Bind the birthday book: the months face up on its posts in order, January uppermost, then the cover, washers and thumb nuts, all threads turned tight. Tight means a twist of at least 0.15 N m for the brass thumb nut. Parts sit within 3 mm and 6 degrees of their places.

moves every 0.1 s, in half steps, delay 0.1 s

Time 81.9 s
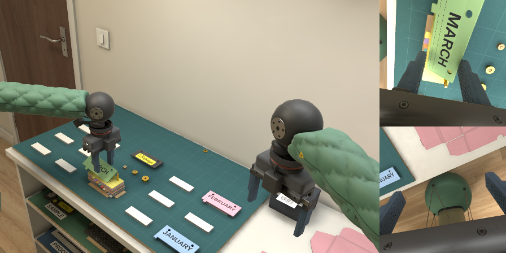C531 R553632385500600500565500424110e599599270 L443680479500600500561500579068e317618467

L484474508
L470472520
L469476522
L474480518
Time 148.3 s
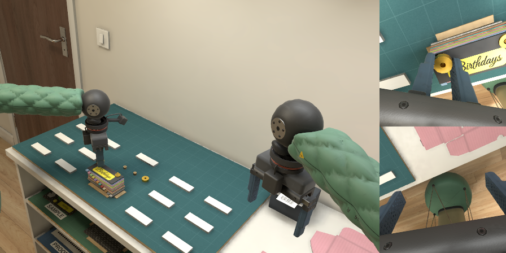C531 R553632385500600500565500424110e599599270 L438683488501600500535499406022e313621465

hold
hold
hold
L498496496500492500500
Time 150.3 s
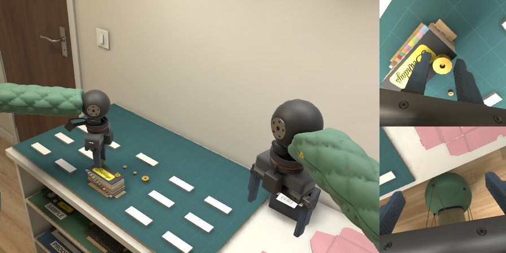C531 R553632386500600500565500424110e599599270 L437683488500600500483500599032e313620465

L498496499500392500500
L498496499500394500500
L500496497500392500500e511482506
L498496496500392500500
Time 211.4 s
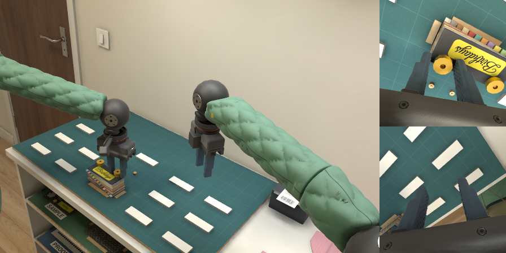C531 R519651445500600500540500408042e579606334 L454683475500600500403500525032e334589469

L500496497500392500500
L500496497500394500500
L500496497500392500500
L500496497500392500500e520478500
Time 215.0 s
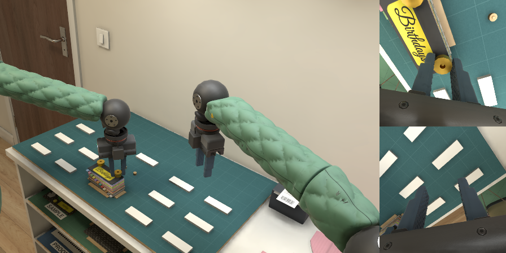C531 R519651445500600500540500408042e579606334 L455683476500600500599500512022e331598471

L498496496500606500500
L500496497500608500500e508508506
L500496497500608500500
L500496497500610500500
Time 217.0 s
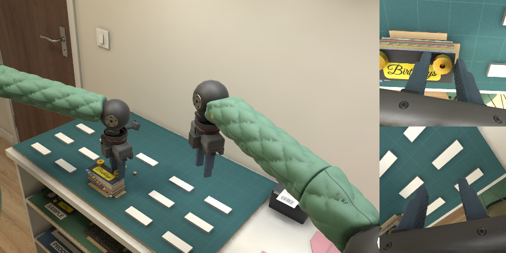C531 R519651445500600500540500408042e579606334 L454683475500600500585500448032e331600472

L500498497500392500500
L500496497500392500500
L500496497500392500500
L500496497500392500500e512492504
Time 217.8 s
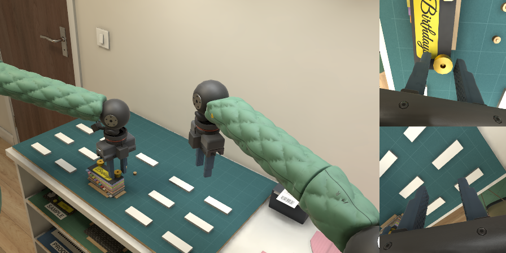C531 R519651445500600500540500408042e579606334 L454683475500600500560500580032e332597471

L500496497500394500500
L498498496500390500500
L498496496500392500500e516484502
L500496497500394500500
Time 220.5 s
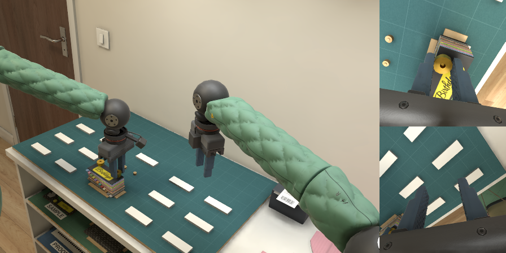C531 R519651445500600500540500408042e579606334 L454683475500600500447500415023e336582467

L500496497500544500500e507516510
L500496497501584498496
L500496497501602498500
L500496497500606500500
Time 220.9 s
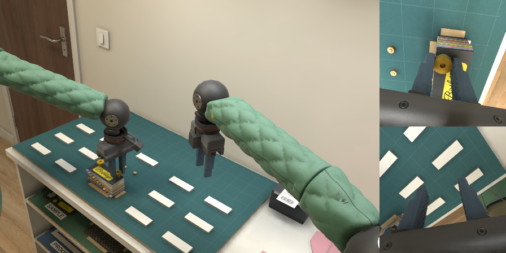C531 R519651445500600500540500408042e579606334 L454683475500600500413500451022e335586468

L500498497500606500500
L500496497500608500500e504522511
L500496497501608498500
L500498497501608498500
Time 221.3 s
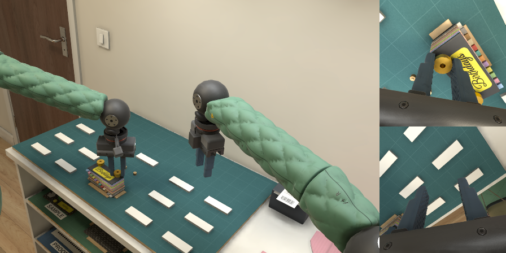C531 R519651445500600500540500408042e579606334 L454683475500600500402500518022e333590469

L500498497500606500500
L500496497500606500500
L500496497500608500500e508514509
L500496497500606500500
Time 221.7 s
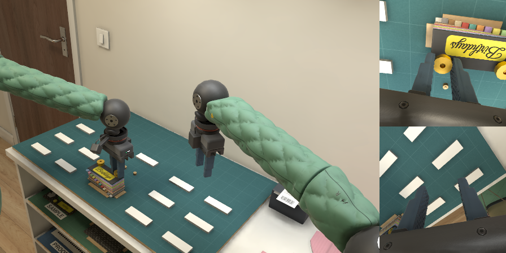C531 R519651445500600500540500408042e579606334 L454683475500600500442500582022e333593470

L500496497500608500500
L500496497500608500500
L500496497500608500500e507512508
L500496497500610500500
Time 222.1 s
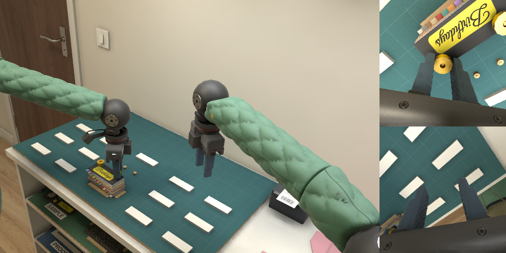C531 R519651445500600500540500408042e579606334 L454683475500600500527500596022e332596471

L500496497500608500500
L500496497500606500500
L500496497500606500500e507510508
L500496497500608500500
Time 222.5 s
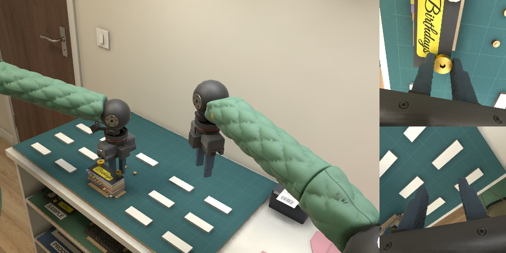C531 R519651445500600500540500408042e579606334 L454683475499600500587501550022e332598471

L500498497500610500500
L500496497500608500500
L498496496500608500500
L500496497500608500500e505510506
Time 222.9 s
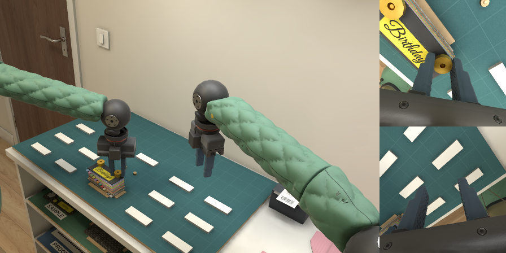C531 R519651445500600500540500408042e579606334 L455683475499600500598501482022e331599472

L498496499500606500500
L498496499500608500500
L500498497500606500500
L500498497500602500500
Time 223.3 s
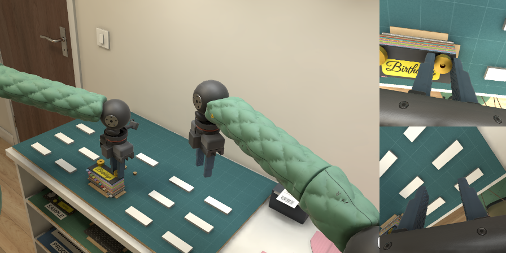C531 R519651445500600500540500408042e579606334 L454684476500600500549500413022e331601472

L500496497500564500500
L500496497500524500500e506502505
hold
hold
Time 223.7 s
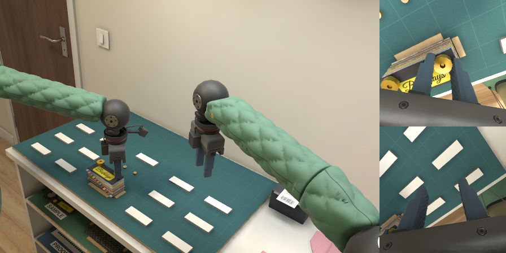C531 R519651445500600500540500408042e579606334 L454684476500600500523500403022e331602472

L500496497500500500510
hold
hold
hold
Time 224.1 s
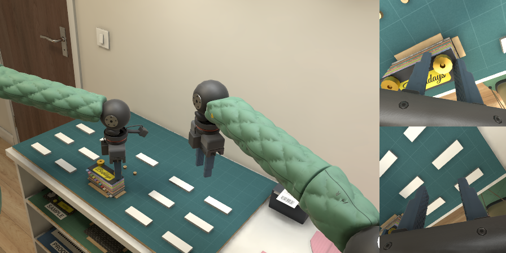C531 R519651445500600500540500408042e579606334 L454683475500600500522500403032e331602472

L500498497500492500500
L498498496500456500500
L498496496500418500500
L500496497500398500500e512492504
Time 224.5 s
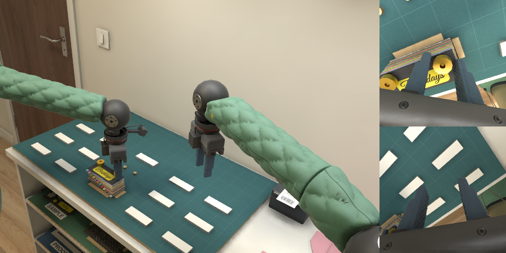C531 R519651445500600500540500408042e579606334 L454684475500600500543500410032e331601472

L500496497500394500500
L500496497500392500500
L500496497500394500500e513488502
L500496497502394501500
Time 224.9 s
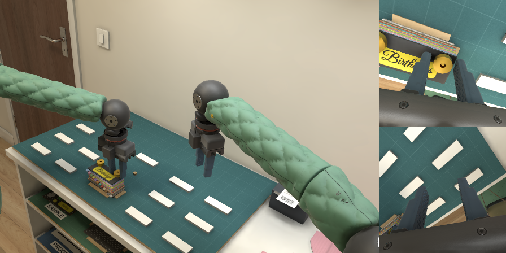C531 R519651445500600500540500408042e579606334 L454684475500600500594500465032e331600471

L498496499502392501500
L500494497500392500500e512490504
L500498497500392500500
L500498497500392500500
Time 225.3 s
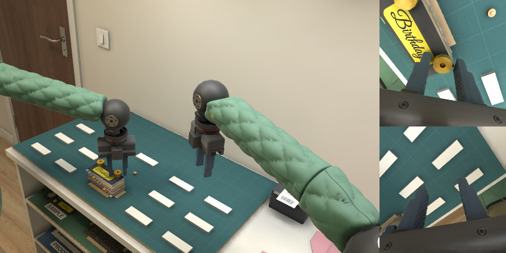C531 R519651445500600500540500408042e579606334 L454683475500600500591500541032e332598471

L500496497500392500500e513488502
L500496497500392500500
L500496497500392500500
L500496497500392500500e513486502
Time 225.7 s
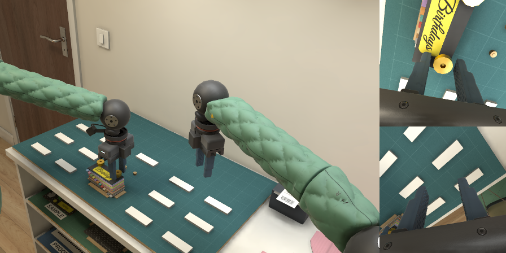C531 R519651445500600500540500408042e579606334 L454684475500600500534500594032e332596471

L498496496500394500500
L500496497500394500500
L500496497500394500500e516484502
L500496497500392500500
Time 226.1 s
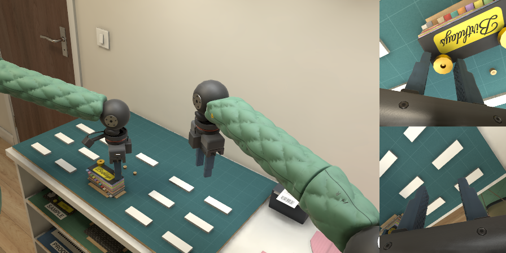C531 R519651445500600500540500408042e579606334 L455684475500600500459500591032e333593470

L500496497500392500500
L498496499500394500500e514482501
L498496499500392500500
L500496497500392500500e516484502
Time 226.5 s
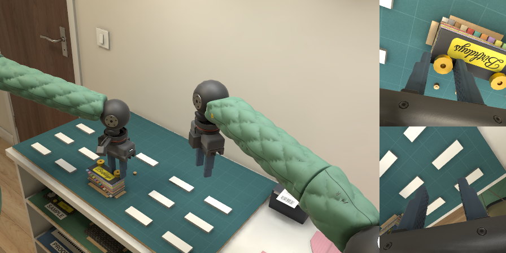C531 R519651445500600500540500408042e579606334 L454684476500600500403500525032e333590469

L500496497500392500500
L498498496500392500500
L500496497500392500500
L500496497500392500500e520478500
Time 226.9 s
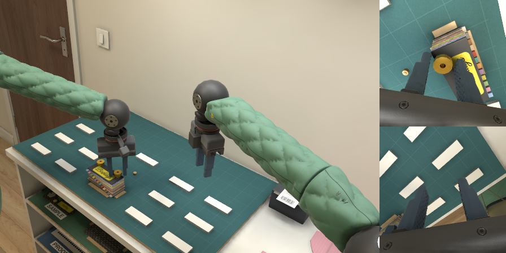C531 R519651445500600500540500408042e579606334 L454684475500600500409500458032e335586469

L500496497500400500500
L500496497500436500500
L500496497
L500496497500496500500
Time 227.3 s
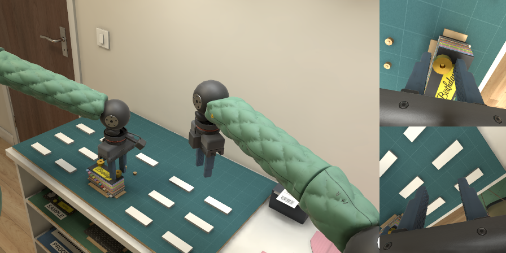C531 R519651445500600500540500408042e579606334 L455684475500600500447500415032e336583468

hold
hold
L500496497500500500487
hold
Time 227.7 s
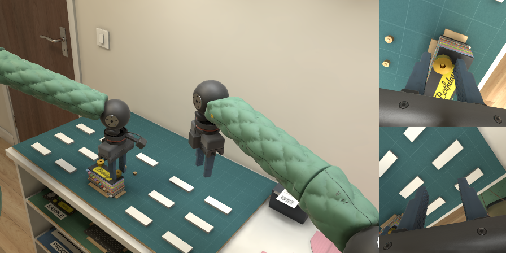C531 R519651445500600500540500408042e579606334 L455684475500600500447500415032e336583468

hold
hold
L498496496500508500500
L498496496500544500496
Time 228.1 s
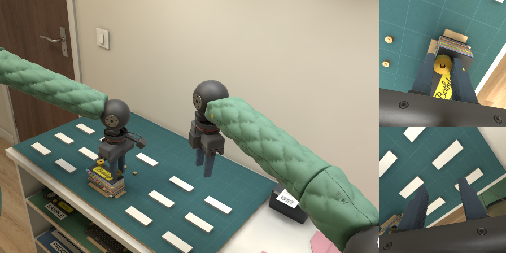C531 R519651445500600500540500408042e579606334 L454684475500600500446500416023e336583468

L500496497500584500500
L500496497500604500500
L500496497500606500500e503526512
L500496497500606500500
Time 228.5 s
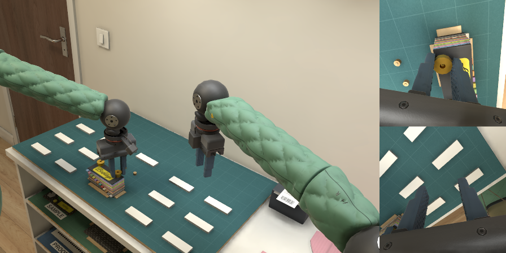C531 R519651445500600500540500408042e579606334 L455684475500600500405500470022e335587469

L498496499500606500500
L500496497501610498500
L498498496500608500500
L500498497500606500500
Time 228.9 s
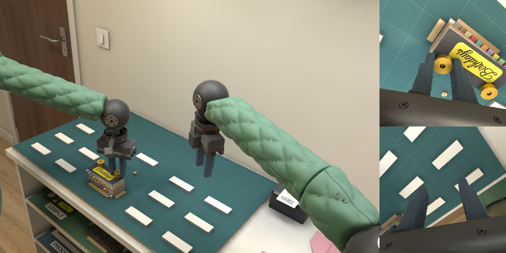C531 R519651445500600500540500408042e579606334 L454684475500600500416500554022e334591470

L500496497500606500500e506518509
L500496497500606500500
L498498499500606500500
L500496497500608500500
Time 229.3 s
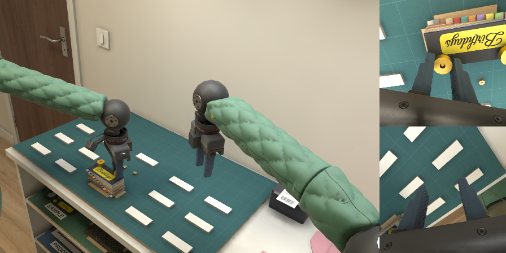C531 R519651445500600500540500408042e579606334 L454684475500600500479500598022e333594470

L500496497500608500500
L500496497500608500500e508514509
L500496497500608500500
L500496497500606500500
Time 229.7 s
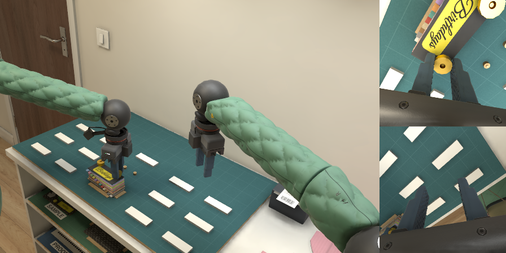C531 R519651445500600500540500408042e579606334 L454684475499600500546500589022e332597471

L500496497500606500500
L500496497500608500500
L500496497500610500500e505510506
L498496496500608500500
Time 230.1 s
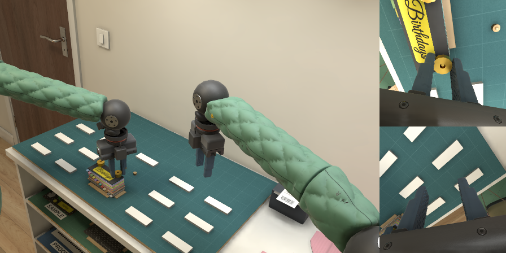C531 R519651445500600500540500408042e579606334 L455684476500600500595500530022e332599471

L498496496500606500500
L500496497500606500500
L500496497500608500500e511504506
L500496497500608500500
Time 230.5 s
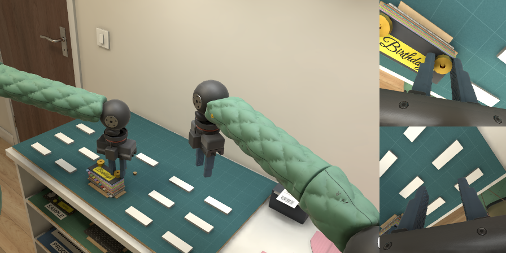C531 R519651445500600500540500408042e579606334 L455684475500600500584500446022e331600472

L497496498500608500500
L497496498500608500500e506506505
L500498497500600500500
L500498497500562500500
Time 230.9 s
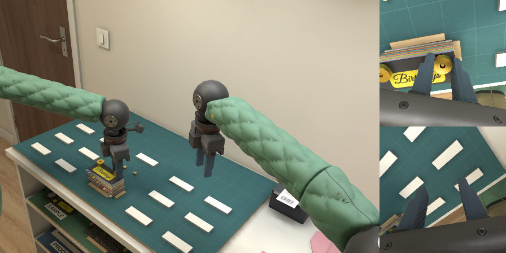C531 R519651445500600500540500408042e579606334 L454684475500600500532500405022e330602472

L500496497500522500500
hold
hold
L500496497500500500510
hold
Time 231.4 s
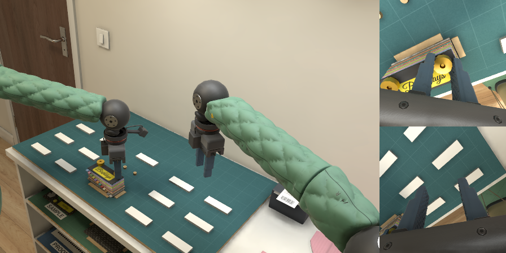C531 R519651445500600500540500408042e579606334 L454684475500600500522500403022e330602472

hold
hold
L500496497500476500500
L500498497500436500500e509496504
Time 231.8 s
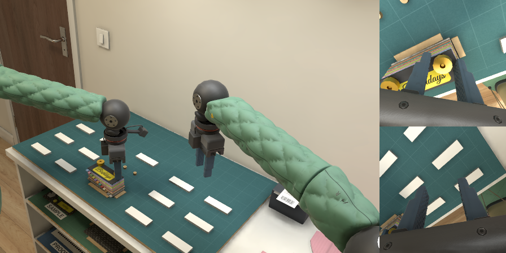C531 R519651445500600500540500408042e579606334 L454684475500600500529500404032e331602472

L500496497500406500500
L498496496500392500500
L500496497502390501500e516488505
L500496497502392501500
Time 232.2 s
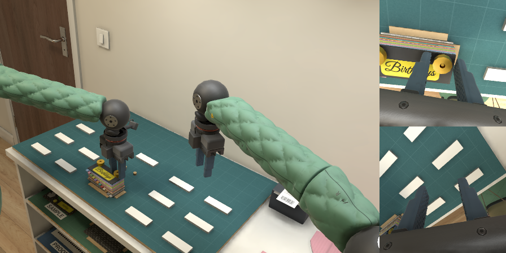C531 R519651445500600500540500408042e579606334 L454684475500600500585500448032e331601472

L500496497500392500500
L500496497500392500500
L497498498500392500500e513490502
L498496499500394500500
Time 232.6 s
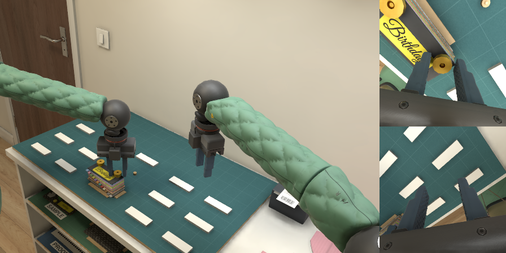C531 R519651445500600500540500408042e579606334 L454684475500600500595500533032e331599471

L500496497500394500500
L500496497500392500500e515488504
L500496497500394500500
L500496497500392500500
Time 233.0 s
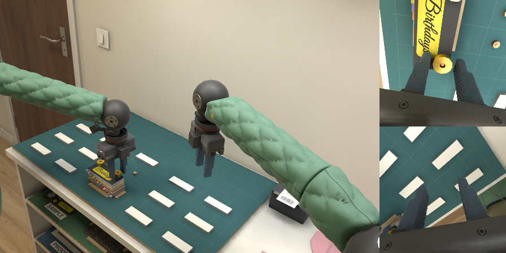C531 R519651445500600500540500408042e579606334 L454684476500600500544500590032e332597471

L500496497500392500500e513486502
L498498496500392500500
L500496497500394500500
L500494497500394500500e516484502
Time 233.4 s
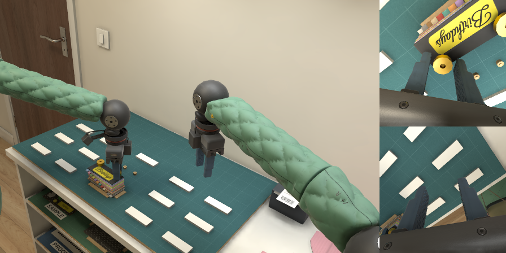C531 R519651445500600500540500408042e579606334 L454684475500600500477500597032e332594471

L500496497500392500500
L500498497500392500500
L500496497500392500500e516484502
L500496497500392500500
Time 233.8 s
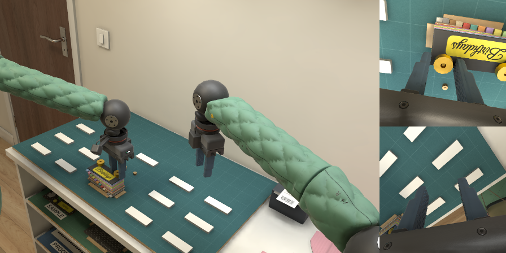C531 R519651445500600500540500408042e579606334 L454684475500600500415500552032e333592470

L500496497500394500500
L500496497500392500500e516482502
L498496496500416500500
L497496498500458500500
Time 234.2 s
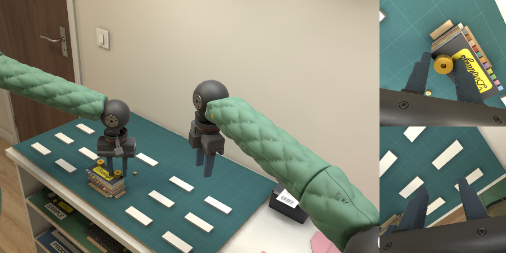C531 R519651445500600500540500408042e579606334 L454684475500600500401500483032e334589469

L498496499
hold
hold
L501496496500500500487
hold
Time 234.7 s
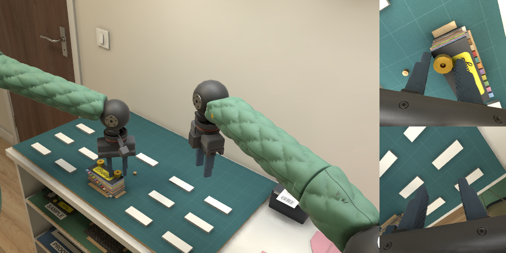C531 R519651445500600500540500408042e579606334 L454684475500600500403500477032e334588469

hold
hold
L498496499500524500500
L498498499500562500496
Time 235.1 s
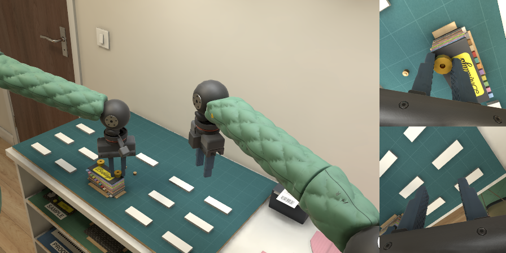C531 R519651445500600500540500408042e579606334 L455684475500600499401500490022e334589469

L500498497500590500500
L500496497500600500500e506516509
L500496497501604498500
L500496497501602498500
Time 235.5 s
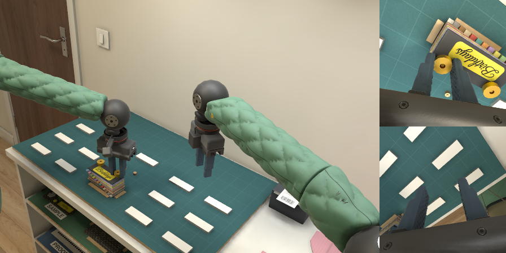C531 R519651445500600500540500408042e579606334 L454684475500600499414501550022e333592470

L500498497500602500500
L500496497500602500500
L500496497500604500500e508514509
L500496497500604500500
